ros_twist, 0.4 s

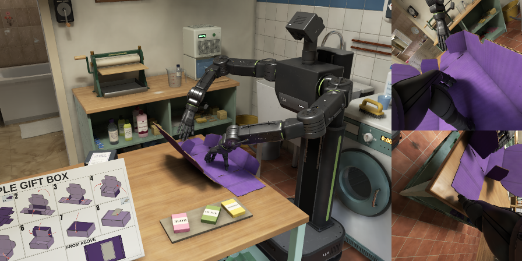R 536 -357 23, 25 -51 -82, 48 80 -35, 24, tips 46 87 63, 21 119 84, 4 129 86, -15 122 82, -34 104 71. L 568 32 13, 1 -2 -100, -15 99 -3, 81, tips 13 9 103, 17 -89 104, 3 -89 105, -11 -90 102, -24 -88 86. Base. Camera 1286 1137 765, -44 -80 -41, -87 49 -3

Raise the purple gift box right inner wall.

right_twist: {linear: {x: -0.001, y: 0.009, z: -0.028}, angular: {x: 0.39, y: 0.00, z: -0.01}}
right_gripper: {position: 0.025}
right_thumb: {thumb_x: 0.000, thumb_y: 0.000, thumb_z: 0.000}
right_index: {index_x: 0.001, index_y: 0.001, index_z: -0.001}
right_middle: {middle_x: 0.000, middle_y: 0.000, middle_z: 0.000}
right_ring: {ring_x: 0.000, ring_y: 0.000, ring_z: 0.000}
right_little: {little_x: 0.000, little_y: 0.000, little_z: 0.000}
left_twist: {linear: {x: 0.000, y: 0.000, z: 0.000}, angular: {x: 0.00, y: 0.00, z: 0.00}}
left_gripper: {position: 0.070}
left_thumb: {thumb_x: 0.000, thumb_y: 0.000, thumb_z: 0.000}
left_index: {index_x: 0.000, index_y: 0.000, index_z: 0.000}
left_middle: {middle_x: 0.000, middle_y: 0.000, middle_z: 0.000}
left_ring: {ring_x: 0.000, ring_y: 0.000, ring_z: 0.000}
left_little: {little_x: 0.000, little_y: 0.000, little_z: 0.000}
cmd_vel: {linear: {x: 0.000, y: 0.000}, angular: {z: 0.000}}
